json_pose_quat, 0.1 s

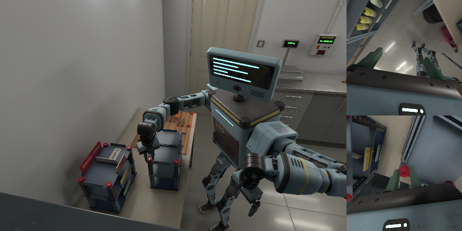R 568 -12 263, 0 0 -100, -100 -9 0, 27. L 286 392 317, 0 0 -100, 0 -100 0, 110. Base. Camera 694 672 1032, -30 -76 -58, -93 37 0
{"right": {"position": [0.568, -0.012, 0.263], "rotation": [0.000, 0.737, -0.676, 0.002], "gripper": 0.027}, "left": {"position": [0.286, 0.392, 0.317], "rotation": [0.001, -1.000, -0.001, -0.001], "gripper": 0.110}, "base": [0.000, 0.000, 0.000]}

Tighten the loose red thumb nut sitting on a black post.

{"right": {"position": [0.568, -0.012, 0.259], "rotation": [-0.002, 0.623, -0.782, 0.001], "gripper": 0.000}}
